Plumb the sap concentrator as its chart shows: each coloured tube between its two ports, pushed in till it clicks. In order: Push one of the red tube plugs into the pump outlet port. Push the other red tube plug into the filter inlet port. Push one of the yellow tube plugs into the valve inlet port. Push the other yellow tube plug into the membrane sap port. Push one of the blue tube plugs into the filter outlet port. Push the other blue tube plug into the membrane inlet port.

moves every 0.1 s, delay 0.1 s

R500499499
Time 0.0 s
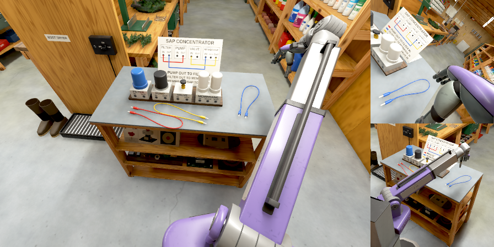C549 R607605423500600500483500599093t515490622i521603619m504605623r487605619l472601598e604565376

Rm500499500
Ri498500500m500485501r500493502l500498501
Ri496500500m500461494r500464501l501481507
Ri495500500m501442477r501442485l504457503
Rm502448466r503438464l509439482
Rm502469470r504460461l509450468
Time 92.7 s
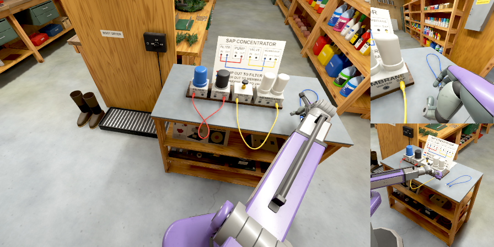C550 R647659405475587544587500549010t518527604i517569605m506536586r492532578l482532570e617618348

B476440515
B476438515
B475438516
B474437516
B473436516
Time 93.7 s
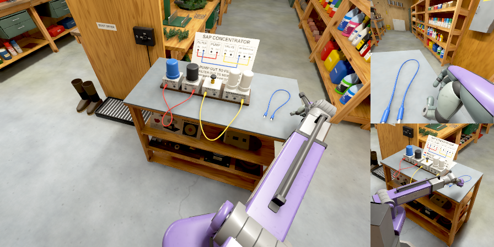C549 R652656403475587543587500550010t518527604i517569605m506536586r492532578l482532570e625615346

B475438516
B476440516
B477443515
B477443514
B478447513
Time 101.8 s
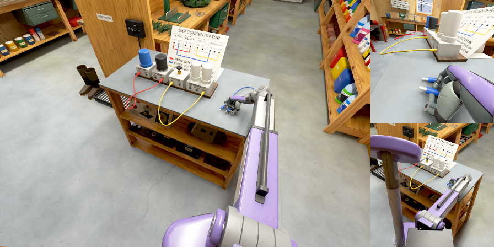C550 R568678424458587473446500584000t518534605i519558603m506533579r492529572l483531563e597635392

Rt500505497i501495498m501499496r500499496l500499496
R500496499m501499496r500499496l501500496
R500499499500500501500m500499496r500499496
Rm500499496r500499496
Rm500500497r500500496l500500498
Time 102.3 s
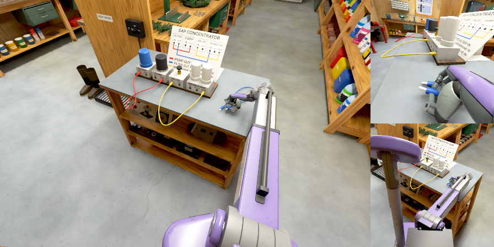C550 R567677424458586473446500584000t518535605i519559604m507532574r492528568l484531558e597633393

R500498499t500506496i501493496l500500499
R500495498500501500500t501508495i502491495m500501498
R499490498500503500500i502490494m500501498r500501498
R497482496501506499500r500501498
R495474494501508499500
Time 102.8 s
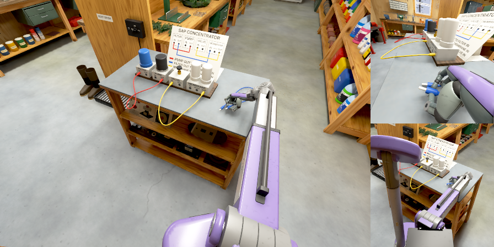C550 R567673424457587475449500586000t518535605i520559604m507532570r492529565l483531556e596630390

R494469492501511499500r500500498
R493466491500514499500
R492468490500517499500
R491470489501519499500t501511493i501489493
R491472488501522499500t501513492i502487492
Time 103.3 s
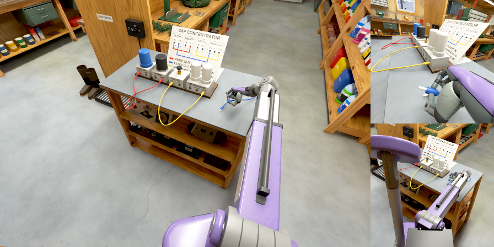C550 R563657419453588488475500597000t518535605i519559604m507533570r492529565l483531556e589617377

R490472488500523498500t501515491i502486491
R490473488500523498500t502516489i504484489
R491474489500522498500t502518488i504483488
R491475489500522499500t502519487i504483487
R491476489500521499500
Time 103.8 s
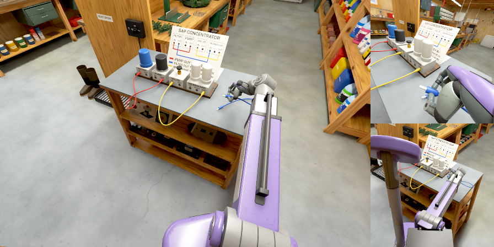C550 R559646415454589504510500599000t518535605i519558603m507533570r492529565l483531556e575606361

R491478490500519499500
R493481491500516498500
R495486494500512499500
R497491496500508499500
hold
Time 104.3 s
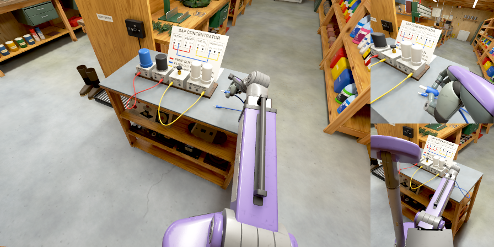C550 R556638412458590515535500594000t518535605i519558603m507533570r492529565l483531556e565600353

Rt501515490i503486491m500500499r500500498
Rt500510493i502490494r500500497l500500499
Rt500508494i502492495
Rr499500498l500500501
hold
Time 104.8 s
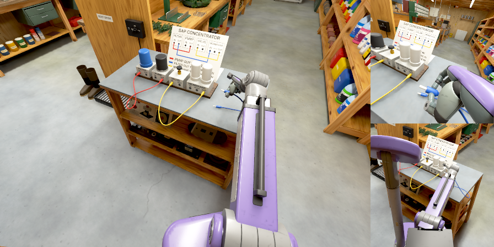C550 R556637412459590516535500594000t518535605i520559604m507532569r492528563l483531555e565599353

hold
hold
B500501499
B501505498
B503511495
